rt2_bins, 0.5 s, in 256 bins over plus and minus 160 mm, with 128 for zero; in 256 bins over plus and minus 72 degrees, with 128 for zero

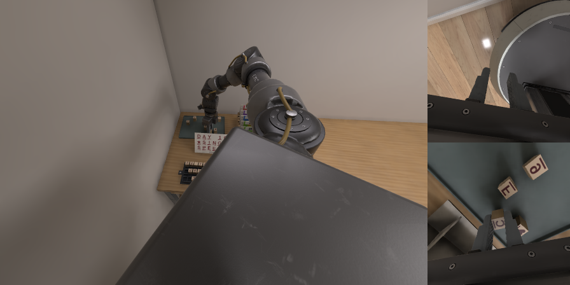R 442 -575 891, 0 11 -99, 6 -99 -11, 19. L 73 254 480, 0 0 -100, 0 -100 0, 30. Base. Head -58 53. Camera 90 -64 1573, 32 -51 -80, -85 -53 0

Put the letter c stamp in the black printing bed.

0 125 139 197 127 128 132 235 128 128 128 128 128 128 185 128 128 128 128 128
